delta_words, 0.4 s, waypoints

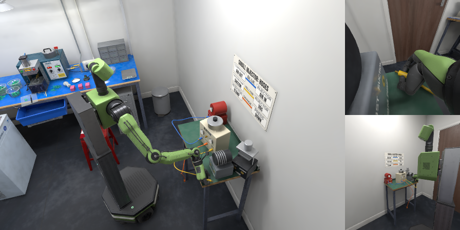R 151 1335 848, 54 83 -12, -26 3 -97, 3, tips 18 34 106, 19 59 107, 7 45 62, -10 43 56. Base. Camera 2131, -5 65 76, 100 7 0

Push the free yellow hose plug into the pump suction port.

R left 3 up 21 near 1 tipnear 5 ccw 11 close 3t502511495i503487492m500500501r500500501 B500500500
